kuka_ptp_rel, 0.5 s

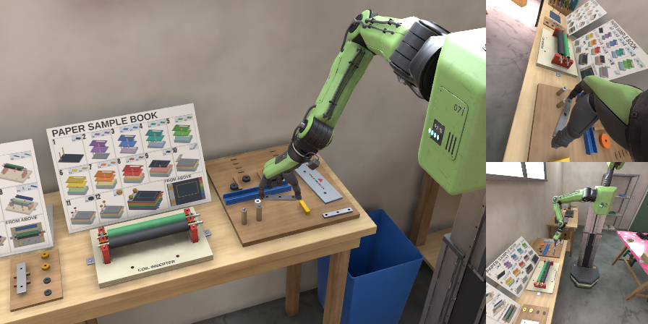R joints -56 70 115 -42 92, 247 -433 117, -10 1 -99, 88 -46 -9, 60, tips 15 -5 124, 15 95 125, 6 45 63, -10 42 56. Torso joints 894. Base. Camera 700 624 1052, -26 -77 -58, -95 32 -1

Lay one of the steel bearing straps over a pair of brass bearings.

PTP_REL {A1 18.61, A2 -16.87, A3 1.12, A4 -27.71, A5 3.26}
GRIP(44.4)
